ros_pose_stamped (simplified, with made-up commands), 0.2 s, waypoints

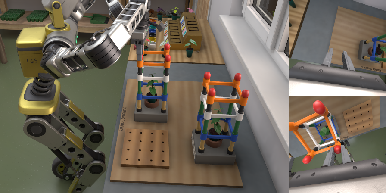R 367 -180 336, 1 1 -100, -31 -95 -1, 21. L 409 135 237, 52 -10 -85, -18 -98 0, 30. Base. Camera 221 -1229 854, 13 82 -56, 99 -14 3
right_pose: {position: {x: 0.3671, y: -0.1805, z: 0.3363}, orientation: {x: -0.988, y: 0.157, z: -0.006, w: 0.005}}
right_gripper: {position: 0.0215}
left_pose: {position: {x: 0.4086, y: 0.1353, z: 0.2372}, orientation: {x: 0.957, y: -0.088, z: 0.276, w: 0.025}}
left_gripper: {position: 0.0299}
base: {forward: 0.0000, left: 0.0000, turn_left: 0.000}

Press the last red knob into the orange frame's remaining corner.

right_pose: {position: {x: 0.3676, y: -0.1814, z: 0.3203}, orientation: {x: -0.988, y: 0.156, z: -0.001, w: 0.003}}
right_gripper: {position: 0.0005}
left_pose: {position: {x: 0.4096, y: 0.1349, z: 0.2364}, orientation: {x: 0.957, y: -0.088, z: 0.275, w: 0.025}}
base: {forward: -0.0002, left: -0.0001, turn_left: 0.000}
